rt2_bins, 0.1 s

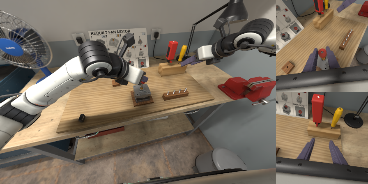R 586 -347 1071, 70 8 -71, 11 -99 0, 53. L 499 -74 1061, 55 -52 -66, -69 -73 0, 30. Base. Camera 150 -10 1331, 69 -9 -72, -12 -99 0

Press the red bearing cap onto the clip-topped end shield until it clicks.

0 128 128 128 128 128 128 150 128 128 127 128 128 128 254 128 128 128
